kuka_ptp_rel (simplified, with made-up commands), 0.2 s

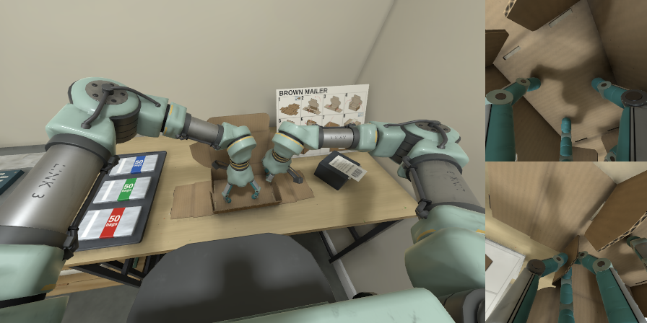R joints 86 43 -94 120 -143 97 138, 492 -172 52, 32 2 -95, -4 100 1, 6, tips 0 -5 147, 9 9 147, -13 8 147. L joints 103 0 -120 93 -96 70 68, 445 -49 17, -1 0 -100, 100 3 -1, 89, tips 0 53 147, 46 -26 146, -45 -25 147. Torso joints 297. Base. Camera 102 -11 533, 69 -9 -71, -13 -99 0

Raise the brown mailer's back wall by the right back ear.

R: PTP_REL {A1 -2.08, A2 0.06, A3 -0.10, A4 -0.18, A5 -1.73, A6 -0.74, A7 0.44}
R: GRIP(1.7)
L: PTP_REL {A1 -0.08, A2 -0.03, A3 -0.02, A4 -0.23, A5 0.08, A6 0.03, A7 -0.22}
L: GRIP(90.4)
L: SET_middle({middle_x -0.1, middle_y -0.8, middle_z -1.0})
